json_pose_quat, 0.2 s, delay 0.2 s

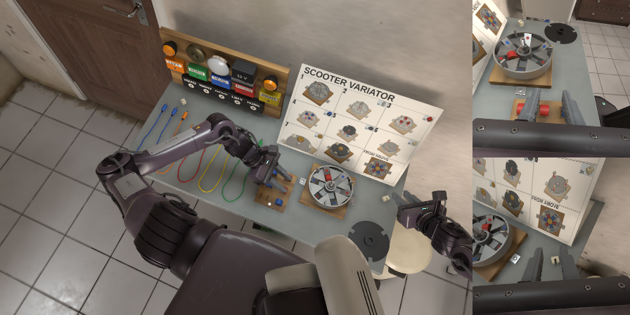R 536 -208 117, 57 49 -66, 65 -76 0, 25. L 410 111 95, 4 -78 -62, -100 -8 5, 33. Base. Camera 28 48 1093, 35 22 -91, 50 -86 -1
{"right": {"position": [0.536, -0.208, 0.117], "rotation": [0.145, -0.855, -0.312, -0.389], "gripper": 0.025}, "left": {"position": [0.410, 0.111, 0.095], "rotation": [0.309, 0.670, -0.602, 0.306], "gripper": 0.033}, "base": [0.000, 0.000, 0.000]}

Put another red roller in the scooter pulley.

{"right": {"position": [0.537, -0.206, 0.117], "rotation": [0.144, -0.855, -0.312, -0.389]}, "left": {"position": [0.416, 0.112, 0.063], "rotation": [0.268, 0.684, -0.610, 0.297]}}
